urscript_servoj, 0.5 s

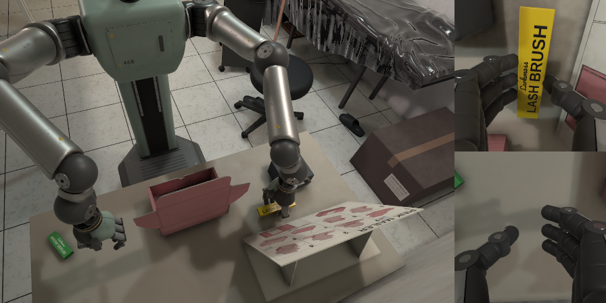R joints 116 24 -130 73 -69 30 46, 644 -253 119, -1 -1 -100, 1 100 -1, 26, tips 0 -23 145, 23 21 147, 0 21 147, -23 21 147. L joints 101 17 -130 50 -68 31 -59, 695 270 37, 0 1 -100, 100 -6 0, 26, tips 0 23 144, 23 -21 146, 0 -21 146, -23 -21 146. Torso joints 656. Base. Camera 970 -94 898, -51 28 -81, 39 92 7
servoj([2.0185, 0.4222, -2.2753, 1.2713, -1.2079, 0.5283, 0.8060]) # right
rq_move(203) # right
set_thumb([0.000, -0.023, 0.145]) # right
set_index([0.023, 0.021, 0.147]) # right
set_middle([0.000, 0.021, 0.147]) # right
set_ring([-0.023, 0.021, 0.147]) # right
servoj([1.7638, 0.3026, -2.2626, 0.8675, -1.1807, 0.5337, -1.0245]) # left
rq_move(202) # left
set_thumb([0.000, 0.023, 0.144]) # left
set_index([0.023, -0.021, 0.146]) # left
set_middle([0.000, -0.021, 0.146]) # left
set_ring([-0.023, -0.021, 0.146]) # left
set_torso([0.656])
set_base([0.000, 0.000, 0.0000])

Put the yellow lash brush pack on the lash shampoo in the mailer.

servoj([2.0178, 0.4222, -2.2755, 1.2705, -1.2075, 0.5285, 0.8057]) # right
rq_move(202) # right
servoj([1.9676, 0.5104, -2.1182, 1.3530, -1.3115, 0.4044, -0.8171]) # left
rq_move(231) # left
set_thumb([0.000, 0.017, 0.142]) # left
set_index([0.023, -0.017, 0.146]) # left
set_middle([0.000, -0.017, 0.145]) # left
set_ring([-0.023, -0.017, 0.145]) # left
set_base([0.000, 0.000, 0.0001])
